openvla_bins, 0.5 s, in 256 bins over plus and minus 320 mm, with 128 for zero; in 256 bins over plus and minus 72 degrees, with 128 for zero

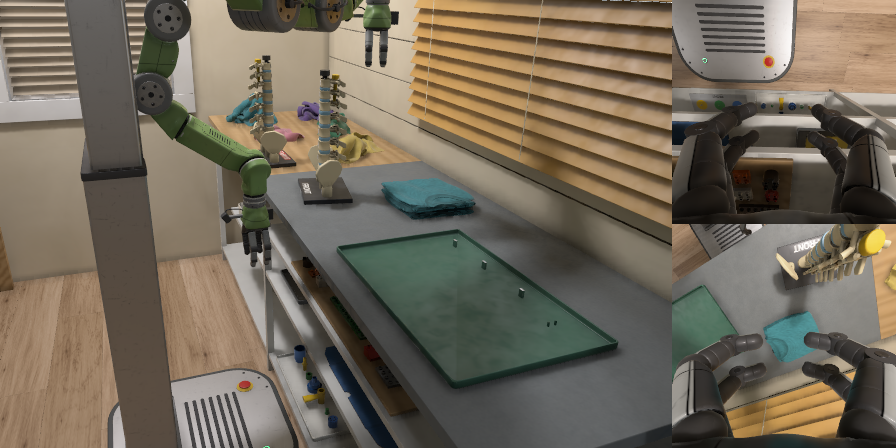R 101 -405 1454, -1 92 39, 5 -38 92, 40, tips 18 -28 130, 18 28 131, -18 28 131, -18 -28 130. L -219 86 1559, -2 92 39, -35 -37 86, 59, tips 18 38 146, 18 -38 147, -18 -38 147, -18 38 147. Base. Camera 1320, 2 -92 -39

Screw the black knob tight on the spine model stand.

done
